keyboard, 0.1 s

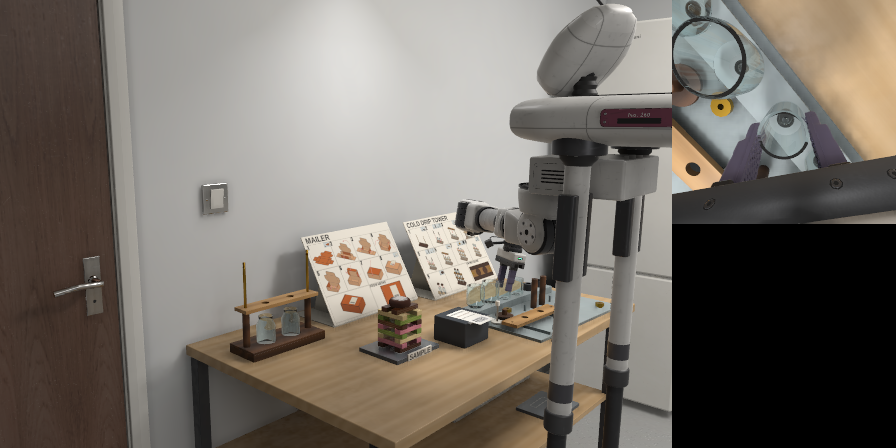R 565 561 2021, -19 98 -5, -25 0 97, 45. Base. Camera 1419, 0 17 99, 100 1 0

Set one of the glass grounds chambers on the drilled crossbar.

> r7 x10
